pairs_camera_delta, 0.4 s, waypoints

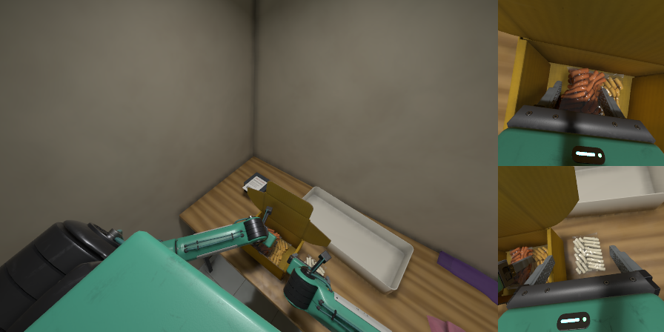R 217 360 683, 40 22 89, 77 44 -46, 110. L 79 308 840, 29 42 86, 77 44 -47, 75. Base. Camera 842, 0 -73 -68

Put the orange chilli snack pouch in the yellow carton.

R: position x=+19 y=+31 z=+32 rotation rx=-1.0 ry=+1.1 rz=+0.1 grip=-1 | L: position x=-5 y=-44 z=-47 rotation rx=-0.4 ry=+0.4 rz=-1.1 grip=+1 | base forward=+0 left=+0 turn_left=+0.0
